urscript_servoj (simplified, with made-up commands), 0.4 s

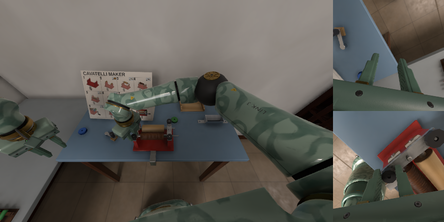R joints 91 -5 -103 78 -122 91 7, 434 92 123, 2 1 -100, 77 -64 1, 26. L joints 122 74 -124 122 -117 92 -123, 388 353 196, 0 -1 -100, -62 79 -1, 36. Torso joints 337. Base. Camera 146 -12 592, 65 -13 -74, -19 -98 0
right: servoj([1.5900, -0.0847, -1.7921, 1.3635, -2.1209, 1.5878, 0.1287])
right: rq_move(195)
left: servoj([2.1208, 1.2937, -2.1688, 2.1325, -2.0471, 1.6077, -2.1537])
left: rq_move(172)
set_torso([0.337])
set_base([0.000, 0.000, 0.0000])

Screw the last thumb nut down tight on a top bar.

right: servoj([1.5265, -0.0677, -1.7162, 1.3841, -2.2450, 1.7094, 1.0026])
right: rq_move(255)
left: servoj([2.1239, 1.2961, -2.1684, 2.1414, -2.0510, 1.6119, -2.1484])
set_base([0.000, 0.000, 0.0002])
